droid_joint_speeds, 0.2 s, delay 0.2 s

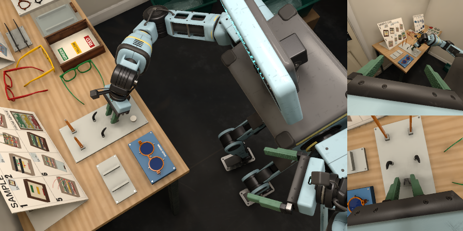R joints 101 51 -63 107 -118 84 42, 595 -264 48, 42 6 -91, 14 -99 0, 28. L joints 109 54 0 137 108 -94 32, 337 213 398, 59 -68 -42, -77 -63 -6, 110. Torso joints 319. Base. Camera 592 323 1122, -17 -41 -90, -90 43 -2

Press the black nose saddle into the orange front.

[-0.04, 0.01, -0.01, 0.00, -0.03, -0.04, 0.00, 0.74, 0.00, 0.00, 0.00, 0.00, 0.00, 0.00, 0.00, 0.00, 0.000, 0.000, 0.000, 0.00]
